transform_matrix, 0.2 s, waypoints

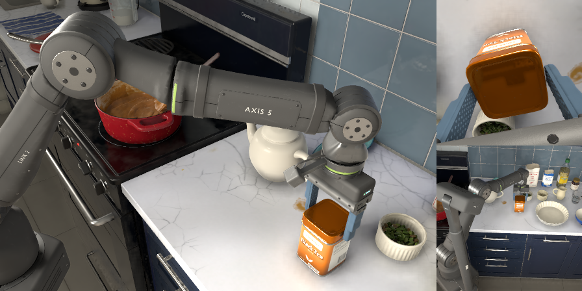R 79 -671 113, 0 0 -100, 70 71 0, 81. Camera -469 -553 675, 79 13 -60, 15 -99 0
matrix: -0.713 0.702 -0.002 0.079 0.702 0.713 -0.001 -0.671 0.000 -0.002 -1.000 0.113; gripper: 0.081

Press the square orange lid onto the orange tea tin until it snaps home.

matrix: -0.708 0.707 -0.003 0.079 0.707 0.708 0.000 -0.671 0.003 -0.002 -1.000 0.117; gripper: 0.068
